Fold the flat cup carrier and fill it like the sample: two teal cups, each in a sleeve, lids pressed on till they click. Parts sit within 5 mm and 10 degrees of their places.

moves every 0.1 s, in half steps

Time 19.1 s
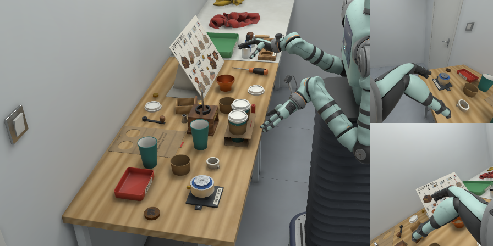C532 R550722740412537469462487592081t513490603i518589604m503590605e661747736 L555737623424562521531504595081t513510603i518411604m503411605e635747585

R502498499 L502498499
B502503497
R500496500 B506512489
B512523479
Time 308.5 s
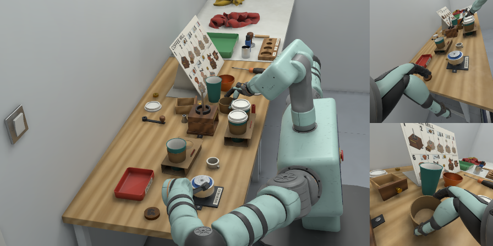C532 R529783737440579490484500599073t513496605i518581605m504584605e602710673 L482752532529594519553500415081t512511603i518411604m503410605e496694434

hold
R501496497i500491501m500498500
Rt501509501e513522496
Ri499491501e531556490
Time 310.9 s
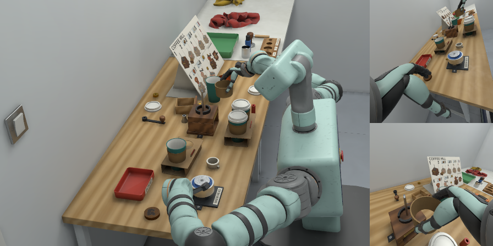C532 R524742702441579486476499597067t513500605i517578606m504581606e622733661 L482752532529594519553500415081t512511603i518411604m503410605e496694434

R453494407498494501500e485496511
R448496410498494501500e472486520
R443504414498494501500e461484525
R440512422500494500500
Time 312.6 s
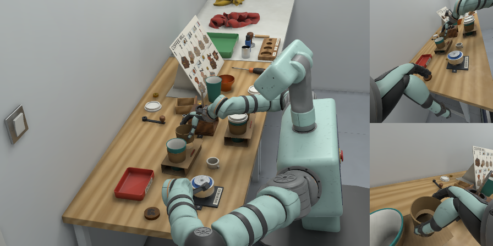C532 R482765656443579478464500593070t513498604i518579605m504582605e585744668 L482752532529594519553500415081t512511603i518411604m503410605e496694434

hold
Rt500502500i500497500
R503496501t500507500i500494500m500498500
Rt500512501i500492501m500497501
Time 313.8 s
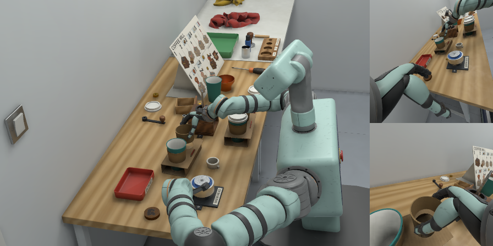C532 R482765657443579478464500593068t513498604i518578605m504580606e585744668 L482752532529594519553500415081t512511603i518411604m503410605e496694434

Ri500499500m500501499
hold
Rm500501500
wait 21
R500506500
R497516499
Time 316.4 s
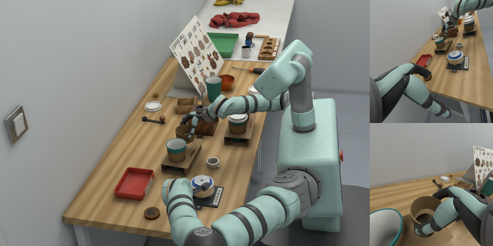C532 R482766657443579478464500593070t513498604i518579605m504581605e585744668 L482752532529594519553500415081t512511603i518411604m503410605e496694434

R499522498
R499524498
R502518499
R502512499
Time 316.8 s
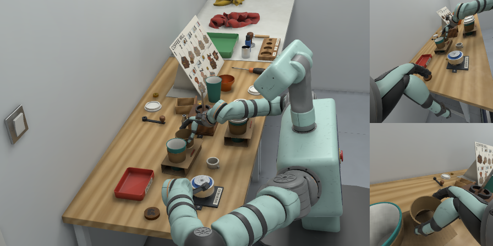C532 R481771657443579478464500593070t513498604i518579605m504581605e585747666 L482752532529594519553500415081t512511603i518411604m503410605e496694434

hold
hold
hold
hold
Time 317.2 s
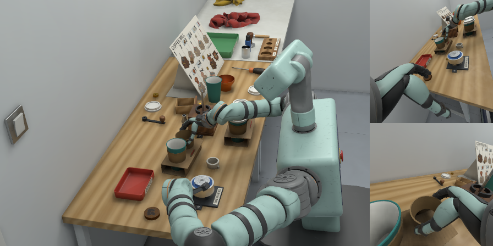C532 R481772657443579478464500593070t513498604i518579605m504581605e586748666 L482752532529594519553500415081t512511603i518411604m503410605e496694434

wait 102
Rt500501501
Rt500501500i500499500
Rt500500499i500501500
Rt500499500m500502500
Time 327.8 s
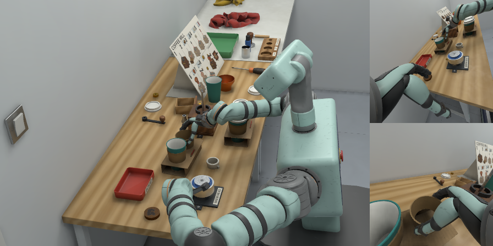C532 R481772657443579478464500593071t513497604i518580605m504581605e586748666 L482752532529594519553500415081t512511603i518411604m503410605e496694434

Rt500498500i500502500m500503500
Rt500497500i500503500m500503500
Rt500495500i500506500m500505500
Rt500493499i500507500m500506500
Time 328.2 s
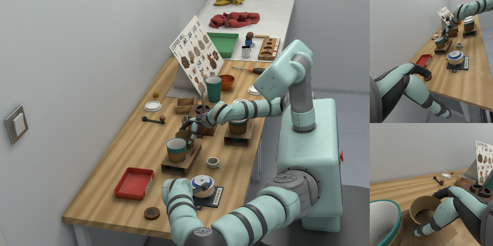C532 R481772657443579478464500593076t513495604i518583605m504584606e586748666 L482752532529594519553500415081t512511603i518411604m503410605e496694434

Rt500495499i500506499
hold
Ri500501500
hold
Rt500501500
hold
Ri500499500
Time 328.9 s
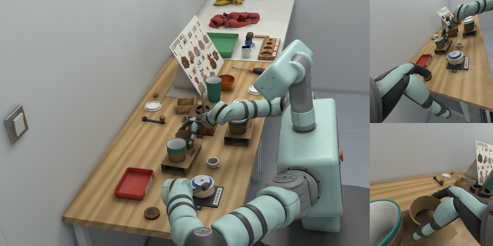C532 R481772657443579478464500593081t513490603i518590604m503590606e586748666 L482752532529594519553500415081t512511603i518411604m503410605e496694434

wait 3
Ri500503499
Ri500504498
hold
Ri500503499
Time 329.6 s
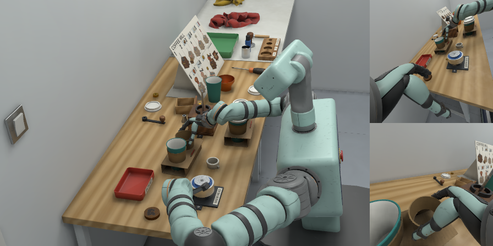C532 R481772657443579478464500593081t513490603i518587605m503590606e586748666 L482752532529594519553500415081t512511603i518411604m503410605e496694434

Ri500502499
hold
hold
hold
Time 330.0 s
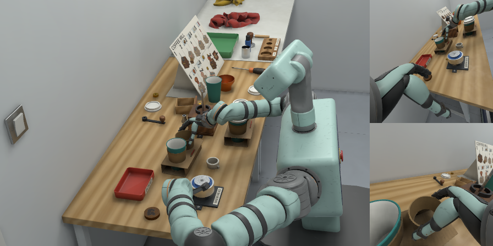C532 R481772657443579478464500593081t513490603i518589604m503590606e586748666 L482752532529594519553500415081t512511603i518411604m503410605e496694434

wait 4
R502496499
R502488499
R503478501
R507460510500504500500
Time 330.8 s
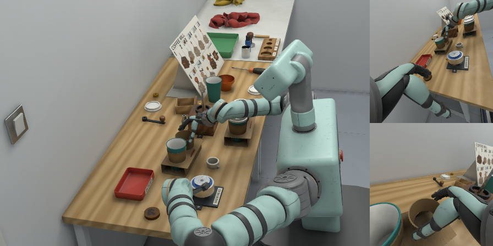C532 R481770657443579478464500593081t513490603i518589604m503590606e585747667 L482752532529594519553500415081t512511603i518411604m503410605e496694434

R511442523500506500500
R517430541499510498500
R521424554501516497500e505444524
R523422562501518497500e509440523
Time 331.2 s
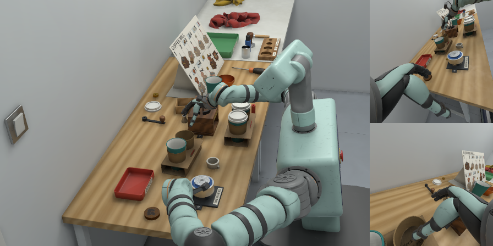C532 R485754667442580484473500596081t513490603i518589604m503590606e587737671 L482752532529594519553500415081t512511603i518411604m503410605e496694434

R522424565501520497500
R524424564501520497500
R524424564500518496500
R526432568500518496500
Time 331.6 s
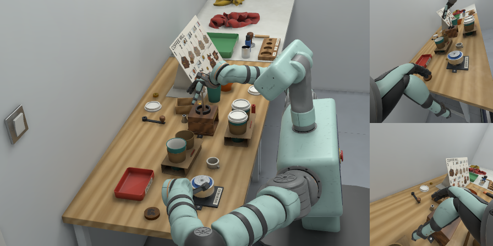C532 R489740680442581491486501599081t513490603i518589604m503590606e589725674 L482752532529594519553500415081t512511603i518411604m503410605e496694434

R527440571501520497500
R528460577501520497500
R531478587501518497500
R532490591501518497500
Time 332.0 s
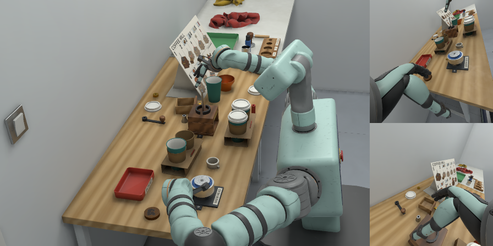C532 R496731701444583499501502600081t513490603i518589604m504590606e591720675 L482752532529594519553500415081t512511603i518411604m503410605e496694434

R535498592501520497500
R534498594503520496500
R533498593503520496500
R532506591503520496500
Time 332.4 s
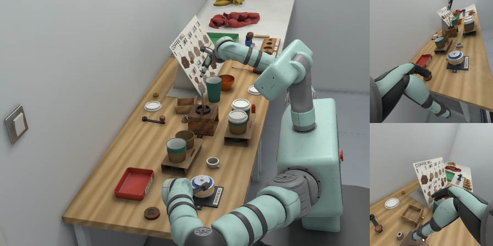C532 R503731722446584507516502599081t513490603i518589604m504590606e591720675 L482752532529594519553500415081t512511603i518411604m503410605e496694434

R532516589501520497500
R532530585501520497500
R530542581503520496500
R526550578503518496500
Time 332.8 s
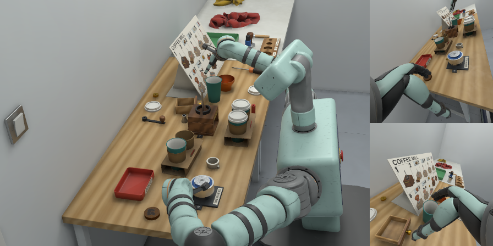C532 R510739742450585514530502595081t513490603i518589604m504590606e588721675 L482752532529594519553500415081t512511603i518411604m503410605e496694434

R526554576503518496500
R526552572503518496500
R524548568503518496500
R519538553503514496500
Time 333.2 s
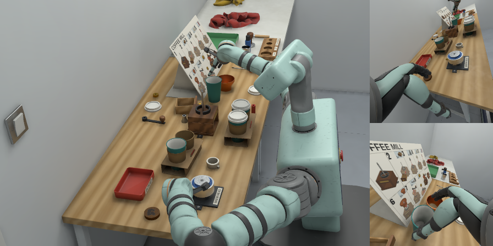C532 R516750758454586521542501591081t513490603i518589604m504590606e580724675 L482752533529594519553500415081t512511603i518411604m503410605e496694434

R511524532501508497500
R506510513502504499500
R503500501
hold
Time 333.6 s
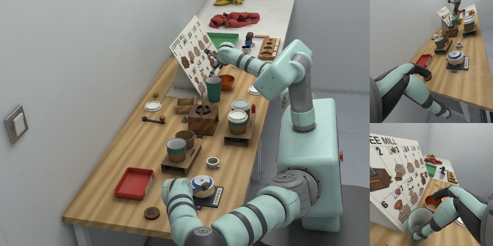C532 R517753761455586522545500589081t513490603i518589604m504590606e576725675 L482752532529594519553500415081t512511603i518411604m503410605e496694434

hold
hold
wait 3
R502496495
hold
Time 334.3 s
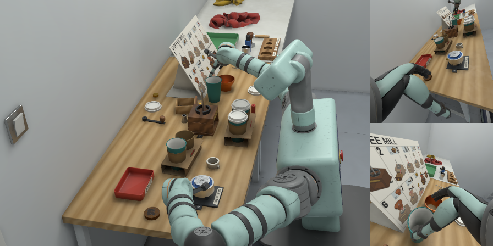C532 R516753761455586523545500589081t513490603i518589604m504590606e576725675 L482752532529594519553500415081t512511603i518411604m503410605e496694434

hold
hold
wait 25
R502508499
R500524500500502500500
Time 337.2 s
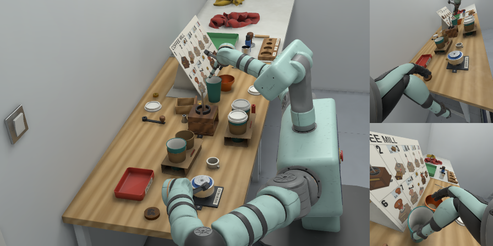C532 R516755761455586523545500589081t513490603i518589604m504590606e576725675 L482752532529594519553500415081t512511603i518411604m503410605e496694434

R497538499
R496544500
R496536500
R497524499
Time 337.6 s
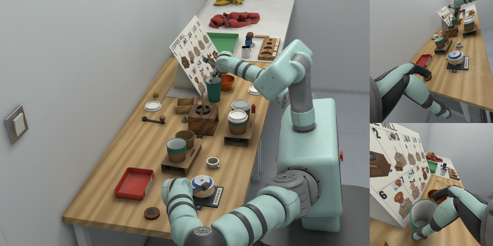C532 R515764762455586523545500589081t513490603i518589604m504590606e573729674 L482752533529594518553500415081t512511603i518411604m503410605e496694434

R501510497
R501500497500500500500
hold
hold
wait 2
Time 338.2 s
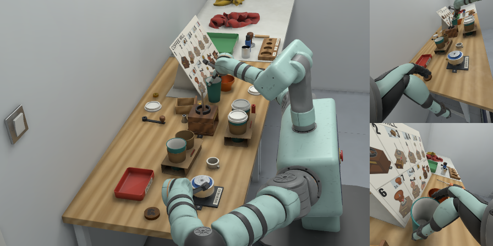C532 R515765762455587523545500589081t513490603i518589604m504590606e572730673 L482752532529594519553500415081t512511603i518411604m503410605e496694434

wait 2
Rt500501501i500499501m500499500
Rt500509502i500491502m500495500
Rt500509501i500491501
Rm500496500
Rm500496500
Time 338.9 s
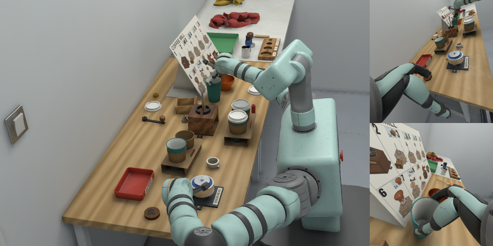C532 R515765762455587523545500589073t513498604i518581605m504585606e572730673 L482752532529594519553500415081t512511603i518411604m503410605e496694434

Rt500499500i500501500m500496500
Rm500496499
Rt500506501i500496501m500501500
Rt500511501i500492501m500500501
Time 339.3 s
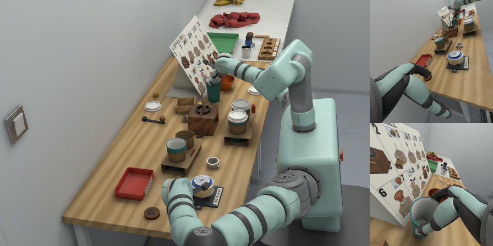C532 R515765762455587523545500589071t513498604i518581605m504581605e572730673 L482752532529594519553500415081t512511603i518411604m503410605e496694434

Rt500515501i500490501m500499501
Rm500498500
R503488496
R503478496t501510500
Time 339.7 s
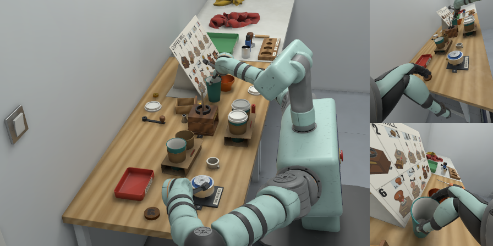C532 R515765762455587523545500589066t513502605i518580605m504581606e573730674 L482752532529594519553500415081t512511603i518411604m503410605e496694434

R507462488500498500500t501509500
R514444473500494500500t501507500i499493500
R521434457500490500500t501504500i499494500
R526430439500486500500t501503500i499496500m500501500 L504496498
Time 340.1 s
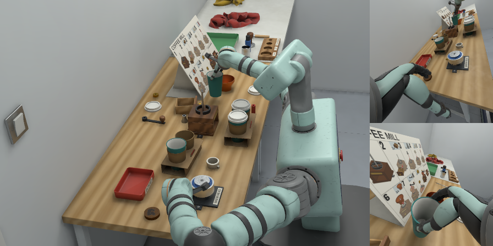C532 R517756758455586521543500590065t513502605i518579605m504581606e582726675 L482752533529594518553500415081t512511603i518411604m503410605e496694434

R530428428500482500500t501502500i500497501m500502500
R531428425500482500500t500501501i500498501
R531430425498482501500m500502500
R529430426497482499500t500501500i500498500
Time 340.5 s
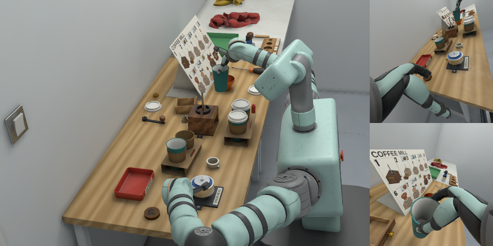C532 R523741743452586516531499595068t513500605i518580606m504583606e599722673 L482752533529594519553500415081t512511603i518411604m503410605e496694434

R528432424499482498500t500506500i500495500m500499500
R528434424500482500500t501511500i500492500m500497500 L501498497
R522444421498482501500t501512500i500492501
R511460413497482499500t500510500
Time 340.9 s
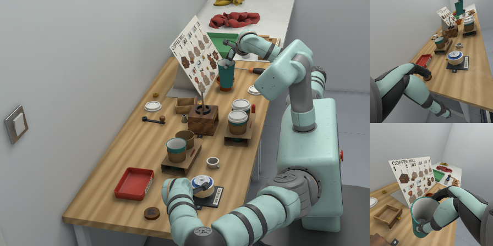C532 R528727724450586509516499599066t513502605i518579605m504581606e609722670 L482752533529594519553500415081t512511603i518411604m503410605e496694434

R502476406499484498500t500506500i500494501
R492488400500484500500t500503500i500495500m500501500
R481496400498482501500t501502500
R471498403497482499500t501502500i499497500
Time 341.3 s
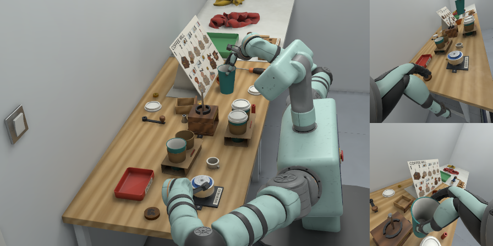C532 R526724703450586503504499600066t513501604i518579605m504582606e613722668 L482752532529594519553500415081t512511603i518411604m503410605e496694434

R461498405497482499500t501502501m500501500
R454498409498482501500t500502501
R447504417498482501500i500498501
R438514426498480501500t500502500m500501500
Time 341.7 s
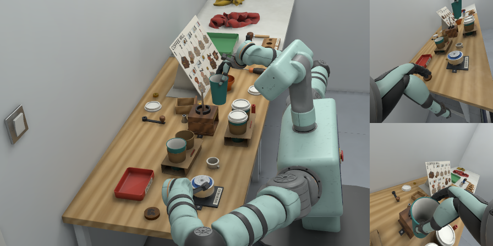C532 R518724686450587497493499600068t513500605i517579605m504582606e609714671 L482752532529594518553500415081t512511603i518411604m503410605e496694434

R430522434498480501500t500505500i500496501m500500499
R426526438498482501500t500509500i500492501m500498500
R423528441498482501500t500512500i500491500m500497500
R421528442498482501500t500509500i500492500m500498500
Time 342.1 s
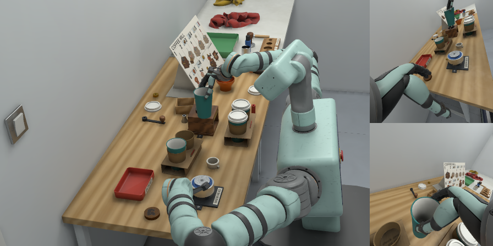C532 R500731670452587489477500597066t513502605i518579605m504581605e597701674 L482752532529594518553500415081t512511603i518411604m503410605e496694434

R422528444501482502500t500506500i500494500m499500500
R427526450501484502500t501504500i500496500m500501500
R443518459498486501500t501503500
R463512469498490501500t501502501i500497501m500502500
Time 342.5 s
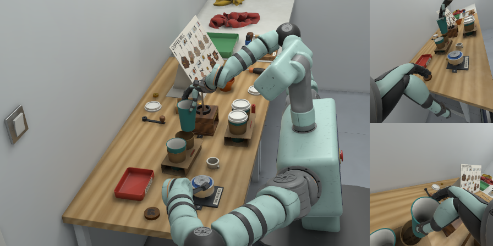C532 R485737660453587484467500595066t513502604i518579605m503581605e579673666 L482752532529594518553500415081t512511603i518411604m503410605e496694434

R481506483
R493500495t500502500
Rt500502500i500498500
R503496501t500505500i500495500m500499500
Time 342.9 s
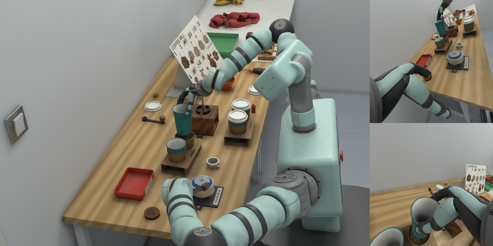C532 R481739657453587482464500593068t513500604i518579605m503583605e574669663 L482752532529594519553500415081t512511603i518411604m503410605e496694434

Ri500496500
R502496499500498500500t500504500
Rt500503500i499497500m500501500
Rt500502500
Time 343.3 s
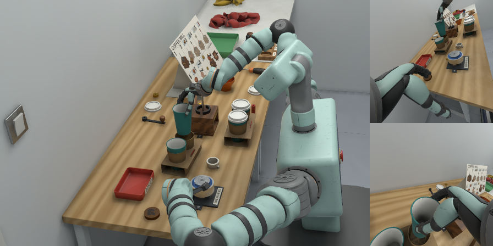C532 R481739657454587482464500593068t513500604i518579605m503582605e574670664 L482752532529594519553500415081t512511603i518411604m503410605e496694434

Ri500498501
hold
hold
Rt500502500
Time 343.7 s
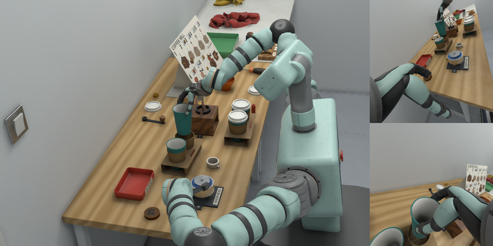C532 R481739657454587482464500593069t513500604i518580605m503583605e574670664 L482752532529594519553500415081t512511603i518411604m503410605e496694434

hold
hold
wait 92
R504512498
R504528498
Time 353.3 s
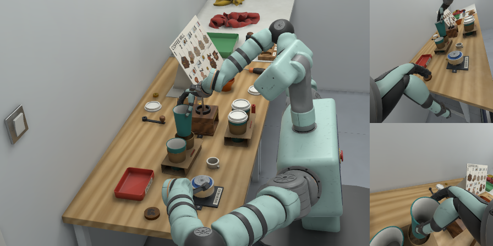C532 R481740657454587482464500593069t513500604i518580605m503583605e574670664 L482752532529594519553500415081t512511603i518411604m503410605e496694434

R504546498
R504560498e461510497
R502566499e459524502
R502566499e461528503
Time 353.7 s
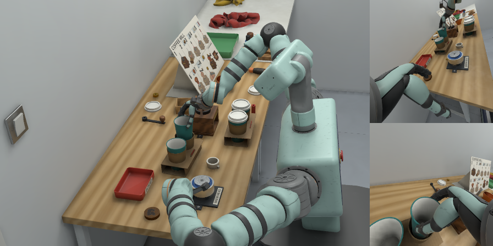C532 R481755656454587482464500593069t513500604i518580605m503583605e566672663 L482752532529594519553500415081t512511603i518411604m503410605e496694434

R504556500e469530504
R504544500e484538512
R504530498e494536514
R503518501e495526509
